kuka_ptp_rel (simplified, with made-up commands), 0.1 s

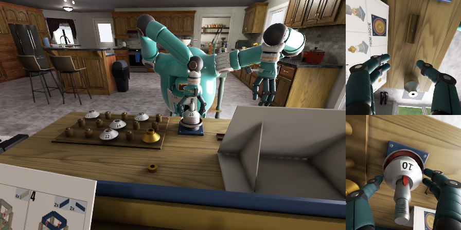R joints 151 19 -112 97 -51 55 145, 369 116 87, 2 -1 -100, -52 85 -2, 87, tips 0 -54 146, 12 50 147, -12 50 147. L joints 134 105 -97 110 -70 96 -131, 415 398 204, 0 -1 -100, -95 -30 0, 57, tips 0 37 146, 12 -37 147, -12 -37 147. Torso joints 414. Base. Camera 1119 260 423, -86 -28 -42, -31 95 0

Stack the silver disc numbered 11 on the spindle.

R: PTP_REL {A1 1.20, A2 1.18, A3 0.46, A4 1.88, A5 0.36, A6 0.08, A7 0.66}
R: GRIP(91.3)
R: SET_middle({middle_x 0.0, middle_y 1.0, middle_z 0.0})
L: PTP_REL {A1 0.03, A2 0.03, A3 0.02, A4 0.08, A5 0.01, A6 0.03, A7 0.07}
L: GRIP(56.5)
